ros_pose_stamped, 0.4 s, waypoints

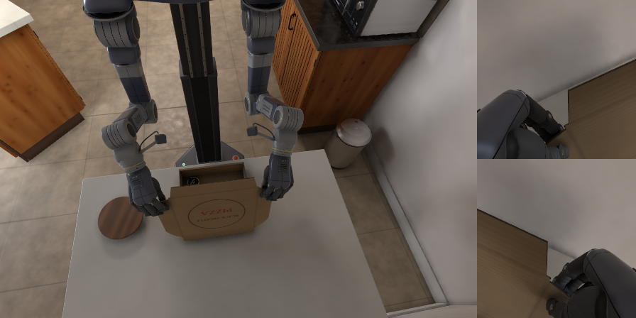R 524 -144 1089, 16 31 -94, 99 1 17, 0, tips 16 47 122, 21 60 124, 4 60 125, -12 59 121, -27 59 110. L 533 158 1092, 16 -31 -94, -99 0 -17, 0, tips 15 -40 124, 21 -53 126, 5 -53 125, -13 -52 122, -27 -50 109. Base. Camera 817 10 1829, -49 11 -87, 15 99 3
right_pose: {position: {x: 0.5238, y: -0.1440, z: 1.0889}, orientation: {x: -0.684, y: -0.708, z: -0.168, w: 0.052}}
right_gripper: {position: 0.0000}
right_thumb: {thumb_x: 0.0159, thumb_y: 0.0469, thumb_z: 0.1225}
right_index: {index_x: 0.0209, index_y: 0.0602, index_z: 0.1241}
right_middle: {middle_x: 0.0038, middle_y: 0.0596, middle_z: 0.1253}
right_ring: {ring_x: -0.0122, ring_y: 0.0594, ring_z: 0.1211}
right_little: {little_x: -0.0271, little_y: 0.0586, little_z: 0.1096}
left_pose: {position: {x: 0.5329, y: 0.1584, z: 1.0919}, orientation: {x: 0.686, y: -0.707, z: 0.166, w: 0.051}}
left_gripper: {position: 0.0000}
left_thumb: {thumb_x: 0.0151, thumb_y: -0.0401, thumb_z: 0.1244}
left_index: {index_x: 0.0214, index_y: -0.0526, index_z: 0.1257}
left_middle: {middle_x: 0.0046, middle_y: -0.0532, middle_z: 0.1246}
left_ring: {ring_x: -0.0127, ring_y: -0.0524, ring_z: 0.1224}
left_little: {little_x: -0.0272, little_y: -0.0496, little_z: 0.1089}
base: {forward: 0.0000, left: 0.0000, turn_left: 0.000}

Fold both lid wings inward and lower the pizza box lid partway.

right_pose: {position: {x: 0.5249, y: -0.1433, z: 1.0881}, orientation: {x: -0.732, y: -0.655, z: -0.181, w: 0.048}}
right_thumb: {thumb_x: 0.0177, thumb_y: 0.0613, thumb_z: 0.1159}
right_index: {index_x: 0.0203, index_y: 0.0533, index_z: 0.1217}
right_middle: {middle_x: 0.0042, middle_y: 0.0522, middle_z: 0.1223}
right_ring: {ring_x: -0.0119, ring_y: 0.0568, ring_z: 0.1202}
right_little: {little_x: -0.0271, little_y: 0.0586, little_z: 0.1097}
left_pose: {position: {x: 0.5295, y: 0.1582, z: 1.0920}, orientation: {x: 0.730, y: -0.657, z: 0.182, w: 0.048}}
left_thumb: {thumb_x: 0.0178, thumb_y: -0.0631, thumb_z: 0.1146}
left_index: {index_x: 0.0200, index_y: -0.0397, index_z: 0.1203}
left_middle: {middle_x: 0.0049, middle_y: -0.0487, middle_z: 0.1225}
left_ring: {ring_x: -0.0119, ring_y: -0.0472, ring_z: 0.1203}
left_little: {little_x: -0.0271, little_y: -0.0495, little_z: 0.1089}
